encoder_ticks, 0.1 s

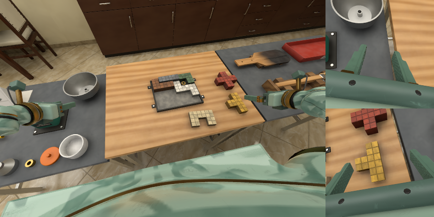R joints -54 58 42 117 70 -42 -160, 361 -524 122, 68 -2 -73, -2 -100 1, 110. L joints 77 81 -98 126 44 -45 -111, 465 328 155, 68 -17 -71, -25 -97 0, 50. Torso joints 375. Base. Camera 120 -12 575, 50 -11 -86, -20 -98 0
1430,2713,2525,3381,2848,1569,230,110,2920,2975,937,3487,2554,1537,785,50,375,0,0,2048

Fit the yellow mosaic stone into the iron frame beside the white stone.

1430,2715,2523,3377,2851,1572,226,110,2921,2972,938,3486,2555,1533,787,50,375,-6,14,2058
